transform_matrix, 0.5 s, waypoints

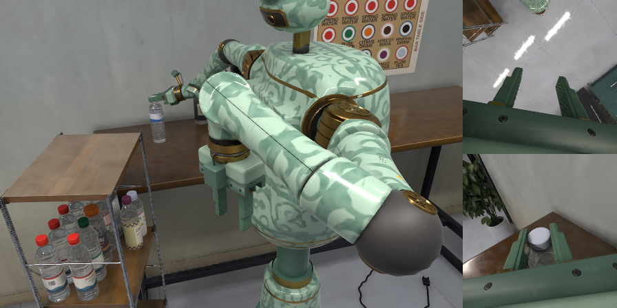R 322 -843 1262, 84 -49 -24, -50 -86 1, 30. L 252 289 1429, -1 1 -100, -47 88 1, 50. Base. Camera 379 815 1839, -21 -86 -47, -97 25 -3
right matrix: 0.215 -0.502 0.838 0.322 -0.117 -0.865 -0.488 -0.843 0.970 0.007 -0.245 1.262; gripper: 0.030
left matrix: -0.882 -0.472 -0.010 0.252 -0.472 0.882 0.008 0.289 0.006 0.012 -1.000 1.429; gripper: 0.050
base: 0.000 0.000 0.000

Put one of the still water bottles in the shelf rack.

right matrix: 0.233 -0.372 0.899 0.326 -0.086 -0.928 -0.362 -0.787 0.969 0.007 -0.248 1.276; gripper: 0.020
left matrix: -0.881 -0.472 -0.012 0.252 -0.472 0.881 0.006 0.289 0.008 0.011 -1.000 1.429
